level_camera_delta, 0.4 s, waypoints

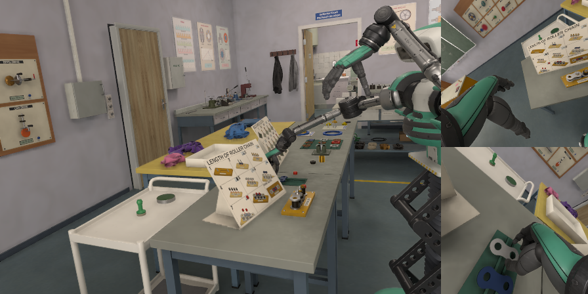R 216 536 1696, 1 100 0, -91 1 42, 24, tips 15 19 124, 15 74 126, 6 43 74, -10 40 66, -21 39 60. L 370 96 1015, 0 100 0, 99 0 -17, 96, tips 15 12 123, 21 -106 124, 4 -106 125, -13 -107 122, -28 -104 102. Base. Camera 584, -2 22 98, 100 9 0

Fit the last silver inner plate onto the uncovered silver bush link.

R499525500500499500499t500500500i500500500m500500500r500500500l500500500 L500500500
